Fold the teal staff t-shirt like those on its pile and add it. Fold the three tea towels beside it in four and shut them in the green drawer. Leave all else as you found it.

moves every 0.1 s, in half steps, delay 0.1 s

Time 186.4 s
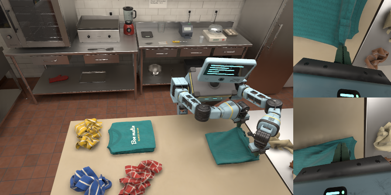C542 R687773473526597503596474511002e598717457 L694773412526597503596474511002e726714471

R521550501501500493500 L520552502500500494500e507518498
R520550502501500496500 L518552501500500494500e506516500
R514542502500500497500 L516540501
R508530500500500497500 L510530501500500497500
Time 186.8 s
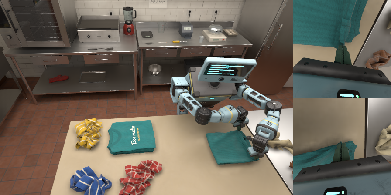C542 R691784474530595504595470510002e601724456 L698784412530595504595470510002e727719471

R506514500 L504514501
L500504500
hold
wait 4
R497510500 L497510500
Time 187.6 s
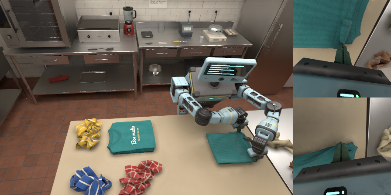C542 R692787474531595504595469510002e602726456 L699787412531595503595469510002e728720471

R494518500499500499518 L496518502500500500518
R500512500 L503512503
R508502500500500500528 L510502501500500500525
R513496501e511492505 L513496501
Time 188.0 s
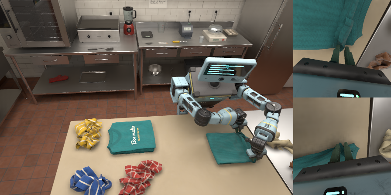C542 R692789474531595503594469511020e601728456 L699789413531595503595469510020e728722471

R510496501 L510496501
R506498500
hold
hold
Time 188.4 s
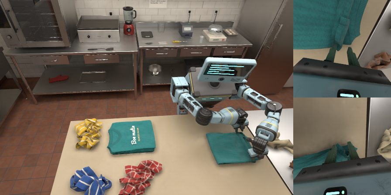C542 R694789474531595503595469511034e603727457 L701789413531595503595469510034e729721471

hold
R499484499 L500484500
R496464499 L497464500
R484444496500502503500 L486446500500502503500
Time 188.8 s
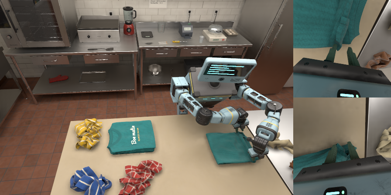C542 R694786474531595503595469510034e603726457 L701786413531595503595469510034e730721471

R472436492500502506500 L470436499500502506500
R450448489499500510500 L449446498499500510500
R430464486499500516500e456464491 L429462496498500514500
R422476486499500516500e453468491 L421476494499500516500
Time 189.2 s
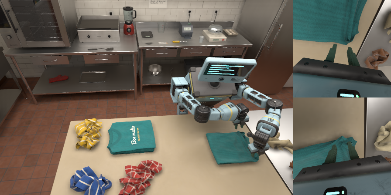C542 R685774472525597503596475510034e598719456 L692774413525597502596475510034e727715471

R418482488499500516500e446476490 L418482494499500516500
R418488488499500516500e447482491 L416488495499500513500
R418492488498500514503e446484493 L416492495499500513504
R418500488499500513500e445488494 L418500494499500513500
